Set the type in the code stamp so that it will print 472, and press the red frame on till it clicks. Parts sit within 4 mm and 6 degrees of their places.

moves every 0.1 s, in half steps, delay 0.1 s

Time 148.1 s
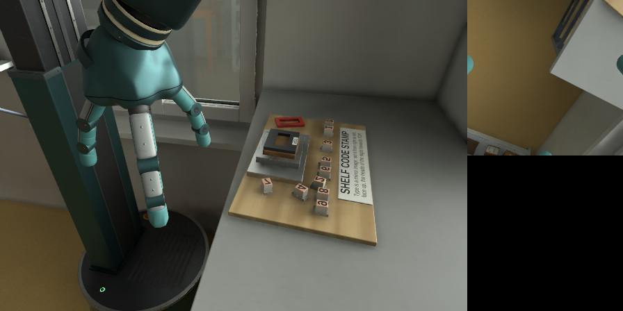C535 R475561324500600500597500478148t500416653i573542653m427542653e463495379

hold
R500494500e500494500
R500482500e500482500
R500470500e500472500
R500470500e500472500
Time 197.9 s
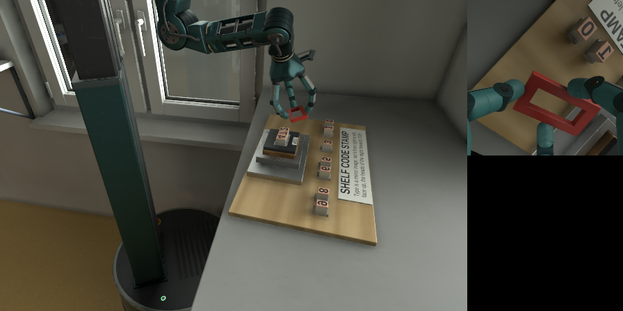C535 R543603447532594488507485401051t500467652i530517652m470517652e464553461

R500502500456402495500
R498504500454404496500
R500504500452404496500
R500502500454404498500
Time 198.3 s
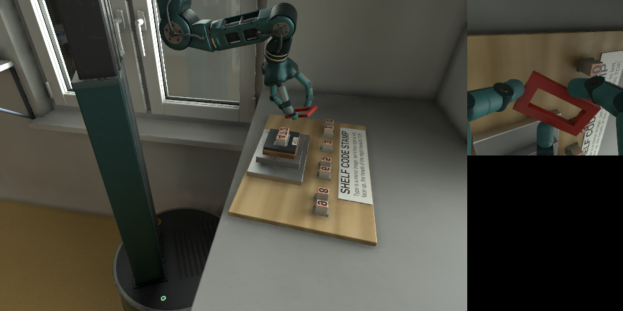C535 R543604447545588485566456440051t500467652i530517652m470517652e465553462

R500500498458402503500
R499498496459402511500
R501498496461404517500
R502498498465416520500
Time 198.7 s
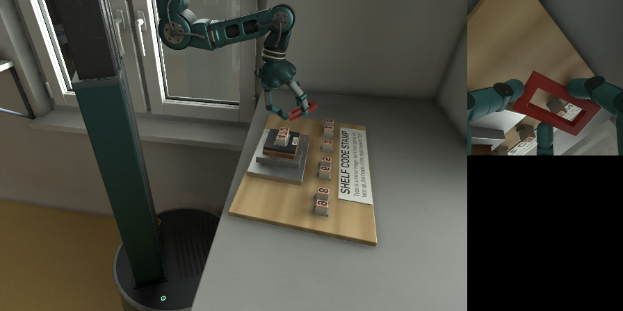C535 R543604446549587495586453522051t500467652i530517652m470517652e465553462

R499498496467426519500
R495498485476444520500
R492496471484462522500
R487492458491472524500
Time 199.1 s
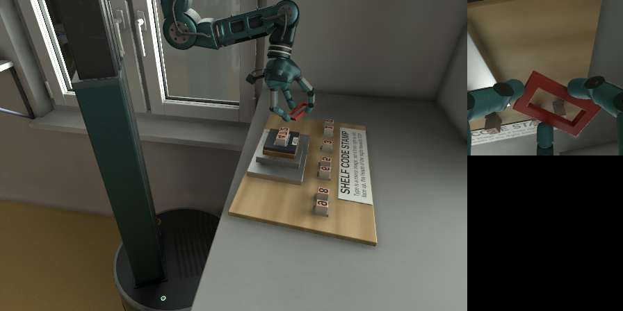C535 R542604444538592498573471562051t500467652i530517652m470517652e467553463

R485486448493474526500
R483472440493472526500
R480460435491472526500
R477454433493472524500
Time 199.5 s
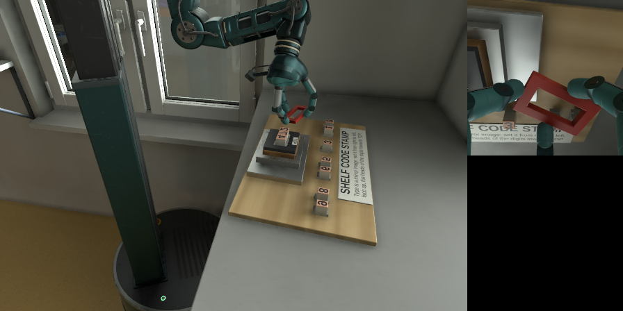C535 R538599432521598499563488577051t500467652i530517652m470517652e473552461

R476456434496472521500
R477466433498474519500
R477480433497474515500
R481494439499476513500
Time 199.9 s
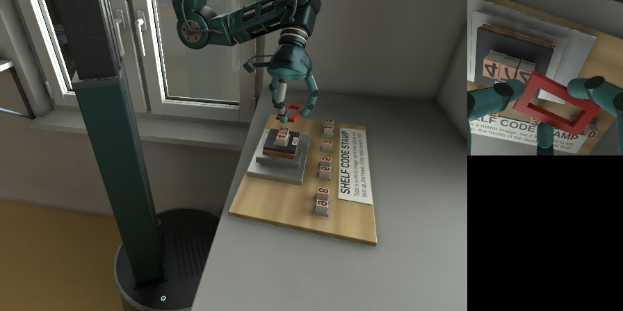C535 R533591418506600499547498588051t500467652i530517652m470517652e478551457

R480508447498480509500
R485516458499482506500
R487518468501486504500
R494514481500490500500
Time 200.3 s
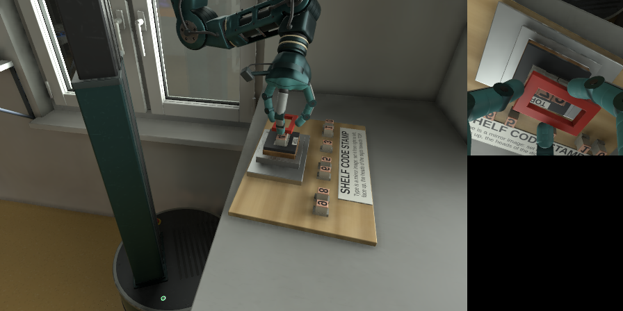C535 R529593407500600500534500594051t500467652i530517652m470517652e478551454

R496510493500494498500
hold
hold
hold
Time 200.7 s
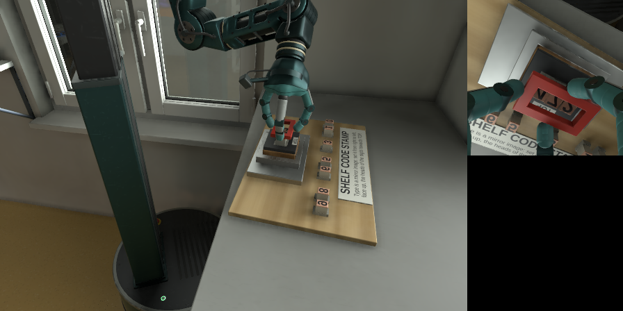C535 R528595406500600500530500595051t500467652i530517652m470517652e477551454

R500504500
R498508498
R498510498
R500508500
R500508502
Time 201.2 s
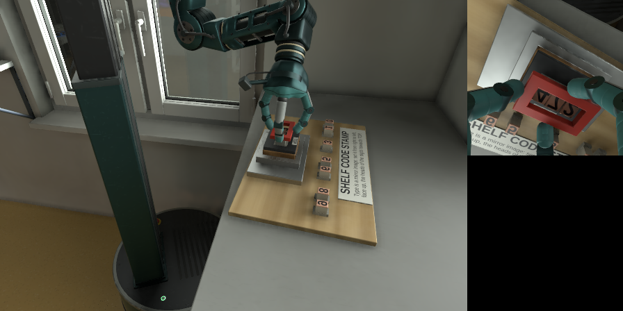C535 R527596405500600500530500595051t500467652i530517652m470517652e476551454

R500508502
R500510500
R500510500500498500500
R500512500
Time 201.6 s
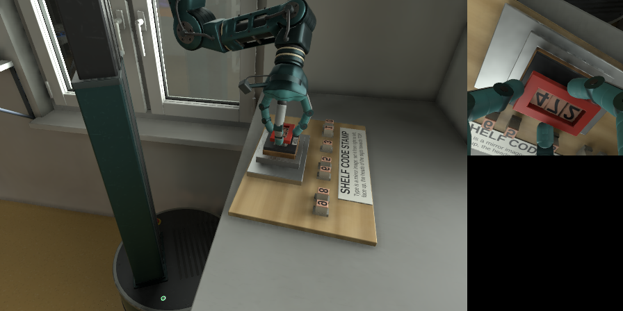C535 R528598406500600500530500595051t500467652i530517652m470517652e476551454

R500512500
R500510500
R500506500
hold
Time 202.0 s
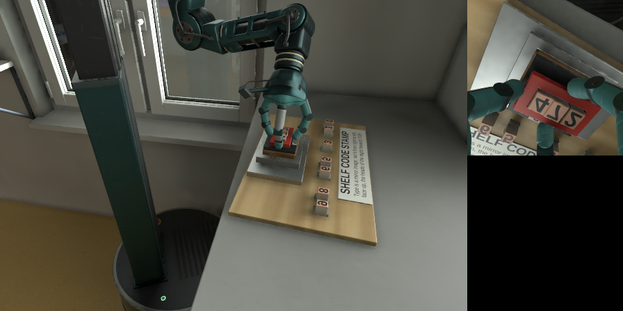C535 R528601406500600500529500596051t500467652i530517652m470517652e476551454

hold
hold
R500498500t500502499i497499499m503498499
R500494500t500499500i499500500m501500500
R500488500i501500500m499500500
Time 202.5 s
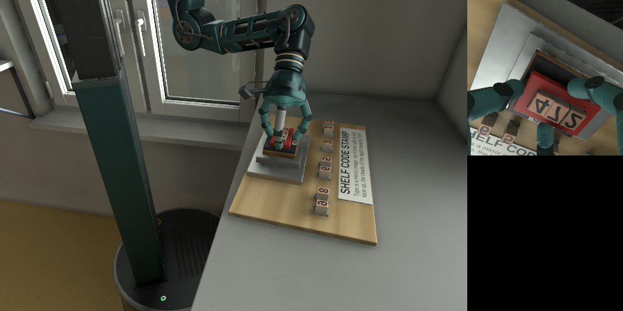C535 R528601406500600500529500596051t500467652i530517652m470517652e475551455

R500484500500498500500t500498500i501501500m499501500
R498482500500486500500t500498500i502501500m498501500
R497482505500474500500t500497500i503502500m497502500
R494486510500466500500t500491500i507504500m493504500
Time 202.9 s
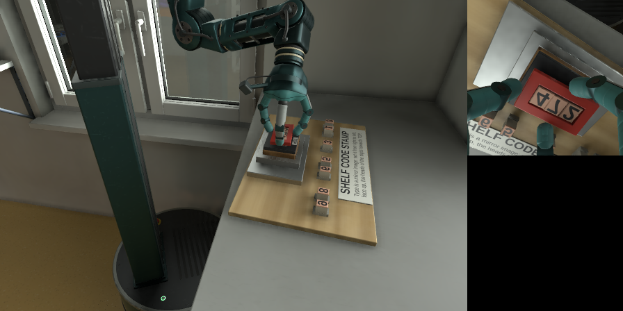C535 R527597406500600500523500597056t500465652i532518653m468518653e475552455

R490494512500462500500
R488498513500462500500
R487500515500462500500
R489504515500466500500
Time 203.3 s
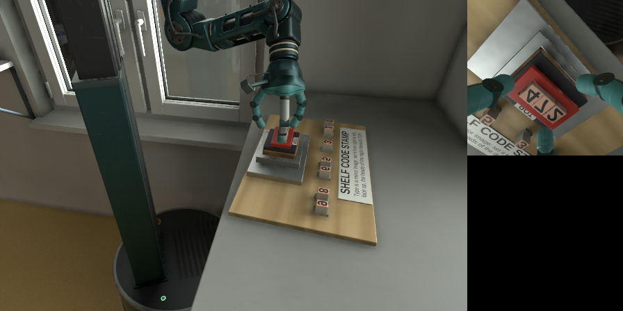C535 R525596408500600500496500600070t500457652i538522653m462522653e470553458

R490508512500472500500
R493508508500482500500
R497506505500490500500
R500504502
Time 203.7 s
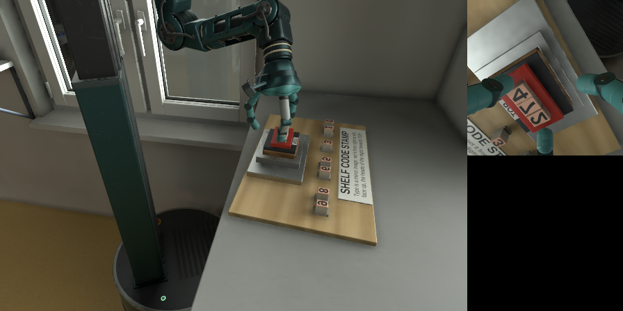C535 R524597410500600500478500597071t500456652i538522653m462522653e464553461

hold
hold
hold
R498504500
R498506500
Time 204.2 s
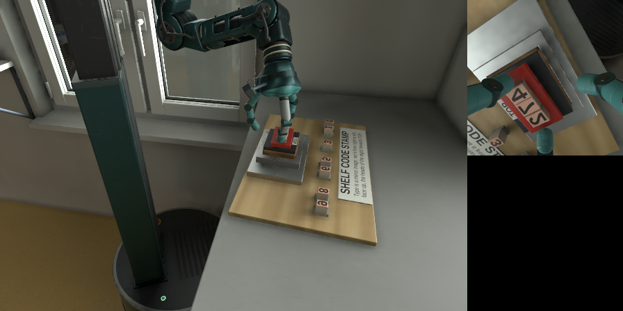C535 R524598411500600500477500597071t500456652i538522653m462522653e464553461

R498510500
R500512500
R500514500
R498518500
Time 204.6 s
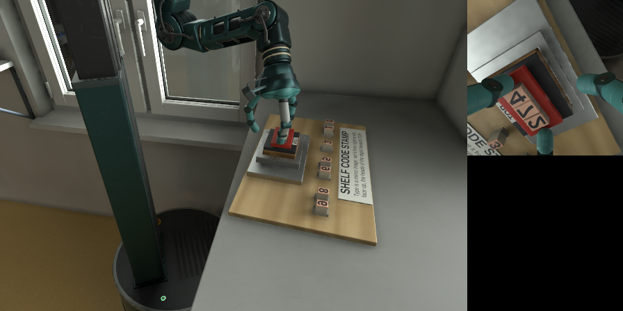C535 R524599411501600499477501597071t500456652i538522653m462522652e463553461

R498524500
R498528500
R500528500t500499501
R500528500
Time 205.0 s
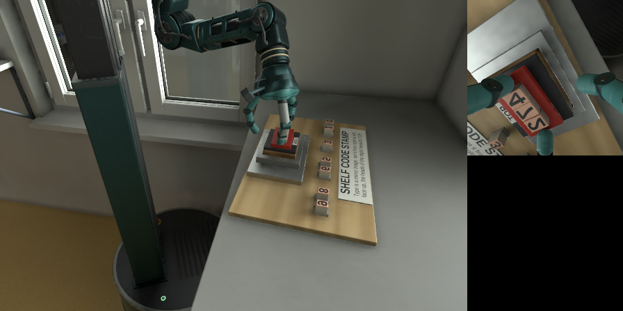C535 R524600411503600499477502597071t500456652i538522653m461522651e463553461

R500522500
R500516500m501499503
R500506500
R500498500
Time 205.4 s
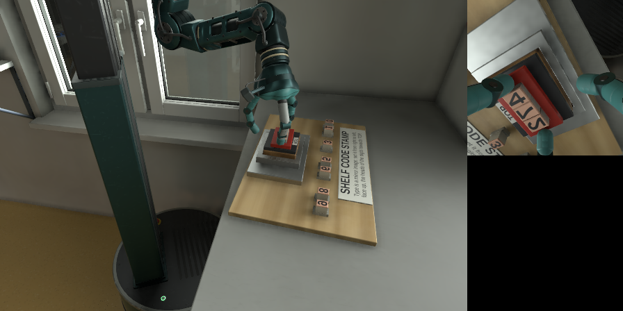C535 R524599411502600499477501597071t500456652i538522653m462522652e463553461

R498494500
R498492500
R500492502
Rm500500499
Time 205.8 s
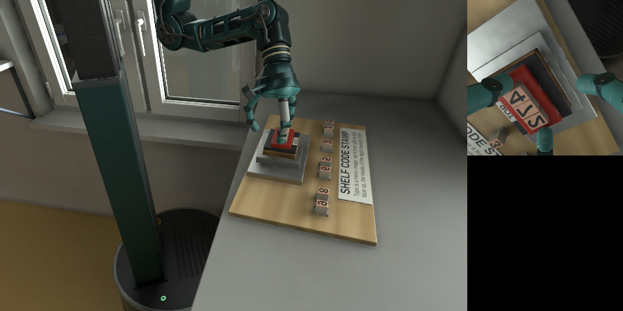C535 R523598411500600500477500597071t500455653i538522653m462522654e464553461

R500498500t500501500
hold
hold
hold
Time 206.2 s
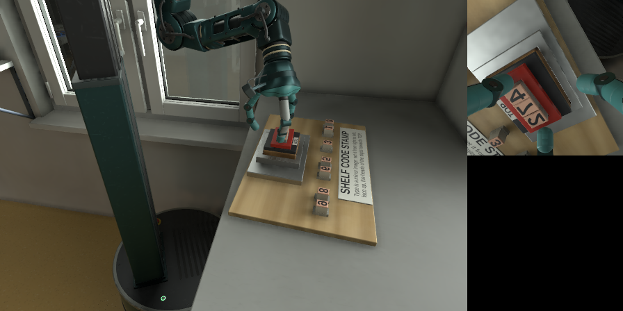C535 R523598411500600500477500597071t500456653i538522653m462522653e464553461

R498500500t500495500i504502500m495503500
R494500501t500489500i509505500m490505500
R494502501t500484500i514508500m486508500
R494502501t500486500i513507500m487507500
R494504501
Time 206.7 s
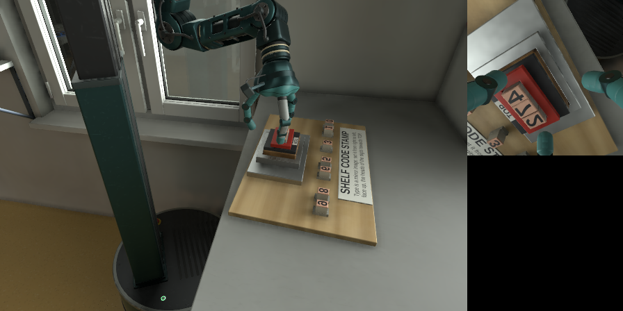C535 R523598411500600500477500597089t500446653i545526653m455526653e463553461

R496504501m496502499
R498506500
R500508500
R500510500
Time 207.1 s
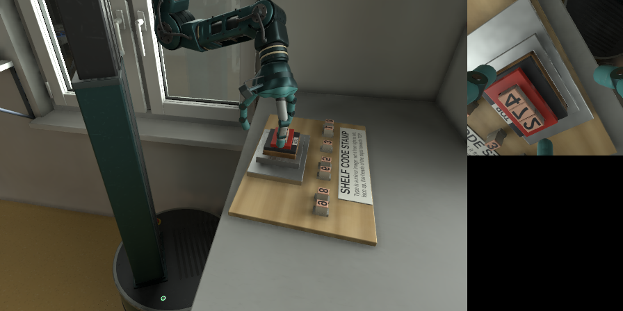C535 R522599411500600500477500597107t500438653i553531653m447531652e462553462

R500510502
R500510502
R500508500
hold
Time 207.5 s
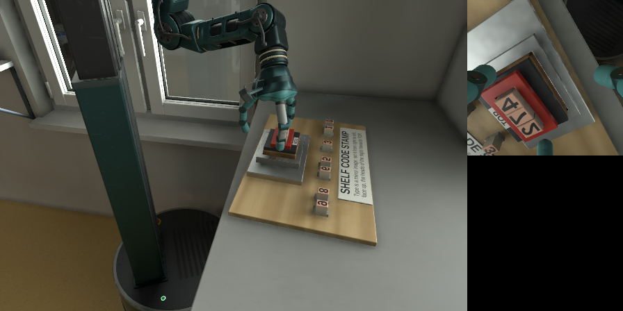C535 R522601411500600500477500597107t500438653i553531653m446531652e462553462

R500502500
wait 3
Rt500506499i496498499m505497500
hold
Ri496498500m505497500
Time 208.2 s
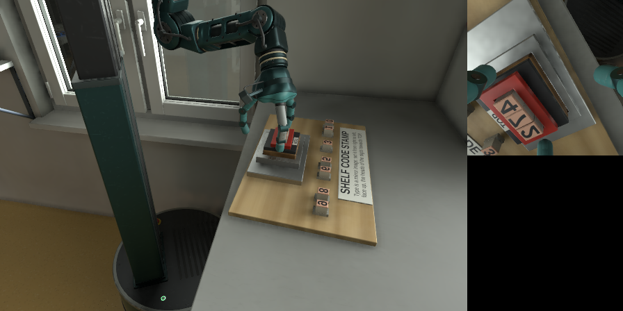C535 R522601411500600500477500597105t500439653i553531653m447531652e462553462

Rt500502500i496498500m503498500
hold
Rt500501500
Rt500499500i498499500m502499500
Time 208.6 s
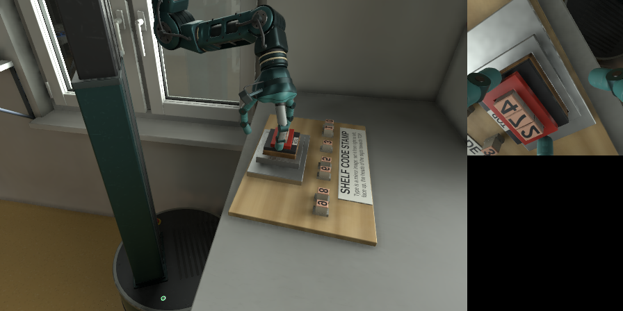C535 R522601411500600500477500597094t500444652i547527652m452528652e462553462

Rt500500501i497498500m504498500
Rt500501500i496498500m505497500
R500496500t500502500
hold
R500496498t500502500i498499500
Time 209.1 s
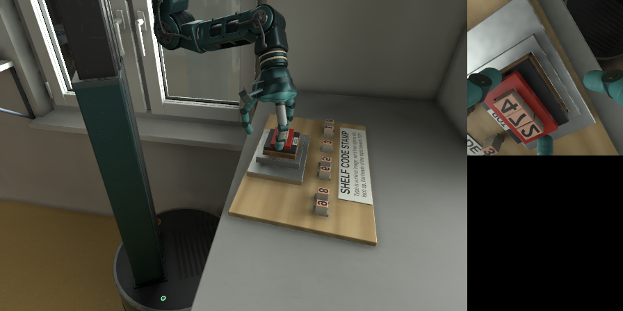C535 R522601411500600500477500597090t500444652i544525652m454527652e462553462

Ri499500500
hold
Rt500501500i501500500m503498500
hold
Rm502499500
R500500500t500501500m501499500
R500504500t500499500m501500500
Rm499500500
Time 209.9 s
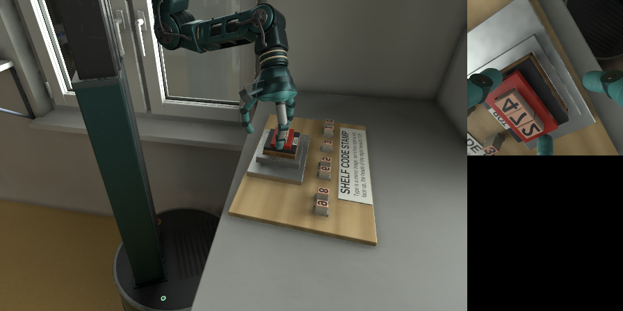C535 R522601411500600500477500597090t500444652i544525652m453527652e462553462

Rt500498500i502501500m498501500
R500496500t500497500m498501500
R500488500t500497500i503502500m497502500
R500476500t500492500i510506500m493504500
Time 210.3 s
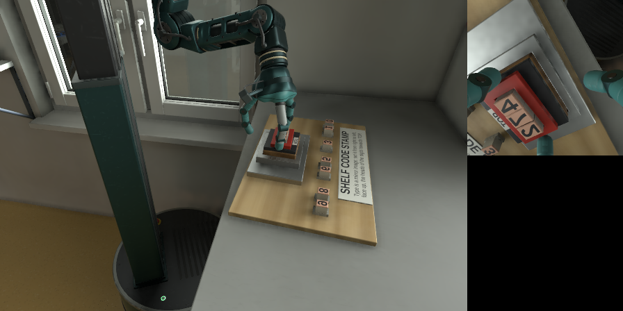C535 R522601411500600500477500597093t500443652i545526652m452528652e462553462

R500464500i511506500m493504500
R495450495t500496500
R484438485t500499500
R472432473
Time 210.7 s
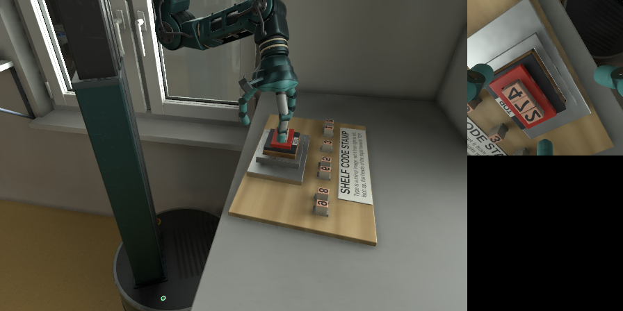C535 R521593411500600500477500597110t500435653i554531652m445531652e463553461

R464430465
R464440467
R474460475
R486478485
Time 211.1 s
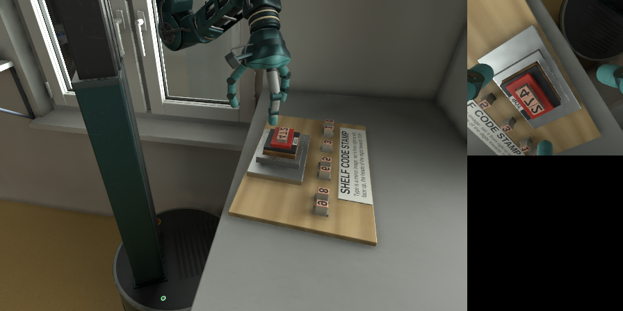C535 R515579404500600500477500597112t500436653i556532652m445532652e466553459

hold
R498498500
hold
hold
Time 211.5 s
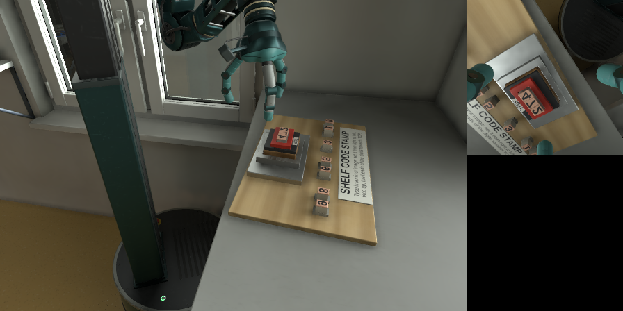C535 R513576402500600500477500597112t500436653i556532652m445532652e467553457

hold
hold
hold
hold
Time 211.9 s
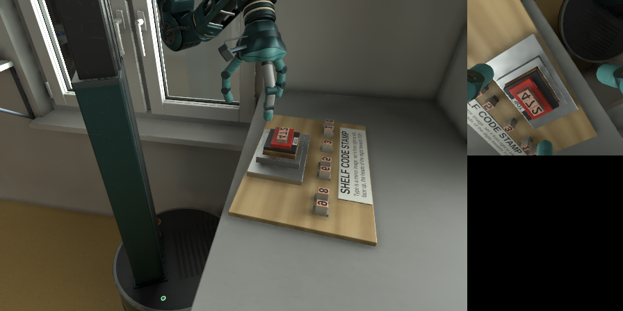C535 R513576402500600500477500597112t500436653i556532652m445532652e466553457

hold
hold
hold
hold
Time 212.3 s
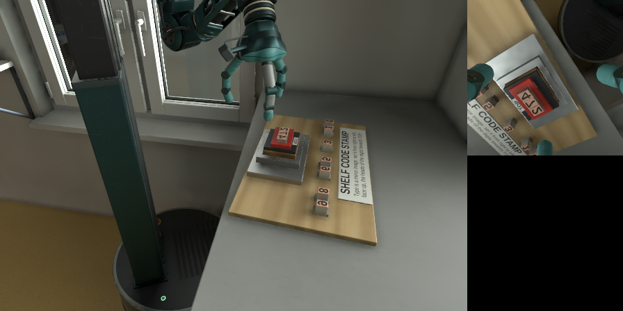C535 R513576402500600500477500597112t500436653i556532652m445532652e466553457

done
